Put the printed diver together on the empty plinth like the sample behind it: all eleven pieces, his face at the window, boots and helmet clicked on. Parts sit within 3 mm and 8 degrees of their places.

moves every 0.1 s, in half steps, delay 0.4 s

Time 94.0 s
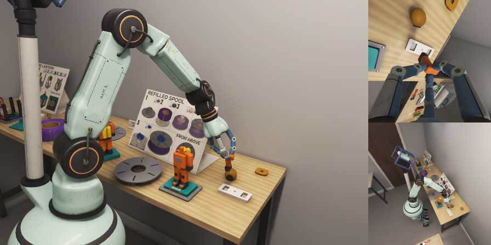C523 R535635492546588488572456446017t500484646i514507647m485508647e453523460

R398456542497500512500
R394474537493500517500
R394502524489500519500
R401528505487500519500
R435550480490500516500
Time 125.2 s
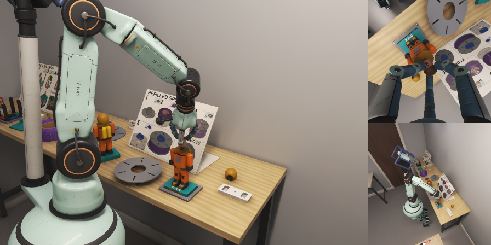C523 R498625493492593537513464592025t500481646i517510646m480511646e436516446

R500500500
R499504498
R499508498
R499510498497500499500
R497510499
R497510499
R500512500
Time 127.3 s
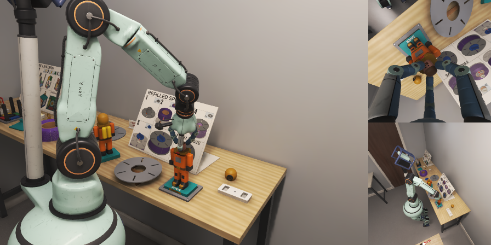C523 R497630492492593536513466593031t500478646i519511647m478513646e438517447

hold
hold
hold
R500488500
R500470500
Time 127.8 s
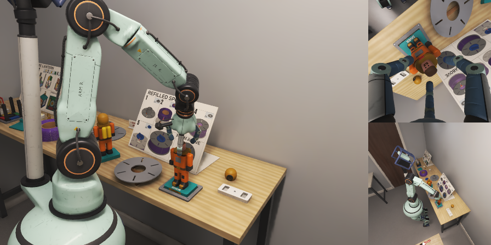C523 R497629492493593536513466593075t500454646i539523647m461523647e438517447

R519470507502494490500
R549492519506484475500
R574518529507474459500
R588542536509468445500
R591556538499464443500
R592564536485462450500
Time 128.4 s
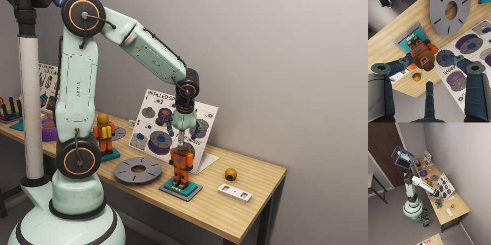C523 R500625493496593537508464593076t500454646i540523647m461523647e437517446

R591562537474460468500
R586558536465462488500
R583558536460464504500
R581562535457466516500
R576566530456468523500
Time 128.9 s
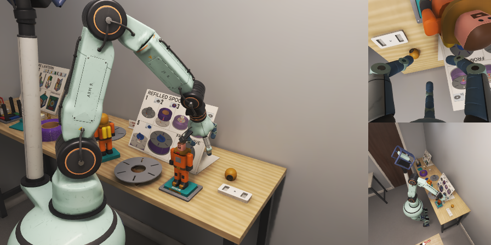C523 R524637503524590537463473589076t500454646i540523647m460523647e455522455

R559566521466476521500
R537556513478482515500
R516534506
R505518502
R500508500
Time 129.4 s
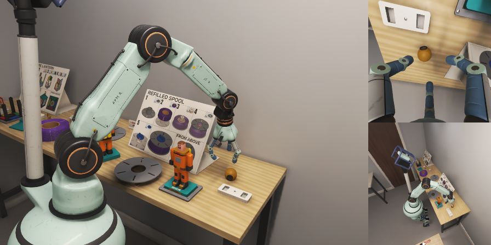C523 R545654511505600507436498577076t500454646i540523647m460523647e482545473

R500504500500500500500
hold
hold
R500502500t500501500i499499500m501499500
R498516501t500505500i496497500m504498500
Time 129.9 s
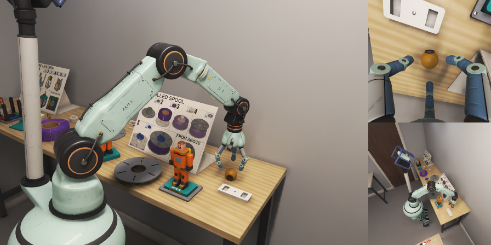C523 R548662512500600501432499573076t500454646i540523647m460523647e486550476

R498530501
R498538501499502498500t500505500i496497500m504498500
R500538500t500505500i495498500m504498500
R500532500i495498500m504497500
R500524500t500504500i495498500m504497500
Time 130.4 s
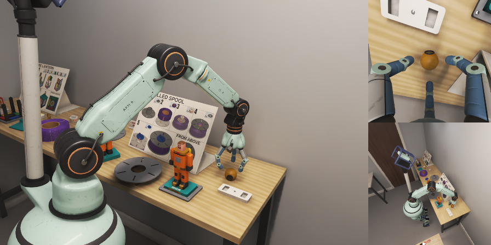C523 R548665512500600500432499573069t500458646i537521647m463521647e487552476

R500512500t500504500i496497500m504497500
Rt500504500i496497500m505498500
Rt500504500i496497500m505498500
Rt500504500i495497500m505498500
Rt500504500i495497500m504497500
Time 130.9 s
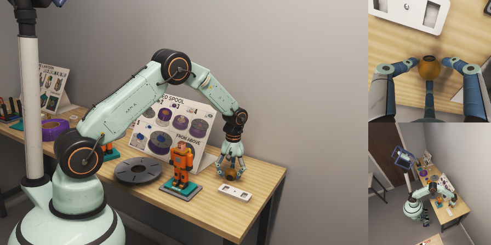C523 R548672512500600500432500574057t500464646i531518647m468518647e489555478

Rt500501500i495497500m501499500
Rt500502500i496498499m504498499
Rt500506498i493496497m508495497
Rt500507498i492496497m510495497
Rm509495497
R500496500i493496497
